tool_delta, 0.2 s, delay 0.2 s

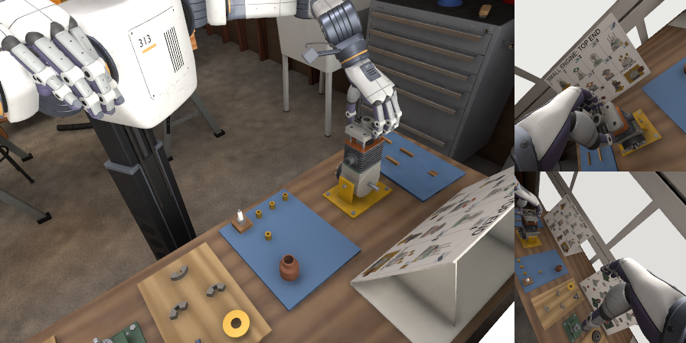R -239 173 363, 0 100 0, 91 0 -41, 96, tips 15 -12 123, 21 106 124, 4 106 125, -13 107 122, -28 104 102. L 197 444 621, 1 100 1, -58 0 81, 54, tips 17 -12 125, 22 -80 126, 4 -81 126, -13 -91 122, -28 -93 108. Base. Camera 668, -7 67 74, 99 10 0

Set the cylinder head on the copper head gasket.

R499500500 L500499516499498500485t500489499i500507499m500504499r500500500l500500501 B500500500
